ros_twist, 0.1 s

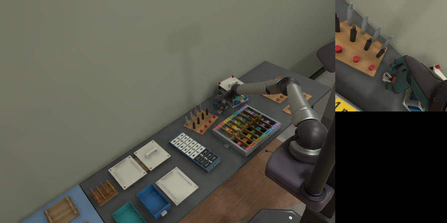R 729 -191 38, 0 0 -100, 99 15 0, 35, tips 15 22 125, 23 72 126, 6 72 125, -10 40 66, -21 39 60. Base. Camera -217 839 1298, 63 -40 -66, -62 -77 -12

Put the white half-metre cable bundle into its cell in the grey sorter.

twist: {linear: {x: 0.000, y: -0.004, z: -0.034}, angular: {x: 0.00, y: 0.00, z: 0.00}}
gripper: {position: 0.036}
thumb: {thumb_x: 0.000, thumb_y: 0.000, thumb_z: 0.000}
index: {index_x: 0.000, index_y: 0.000, index_z: 0.000}
middle: {middle_x: 0.000, middle_y: 0.000, middle_z: 0.000}
ring: {ring_x: 0.000, ring_y: 0.000, ring_z: 0.000}
little: {little_x: 0.000, little_y: 0.000, little_z: 0.000}
cmd_vel: {linear: {x: 0.000, y: 0.000}, angular: {z: 0.00}}
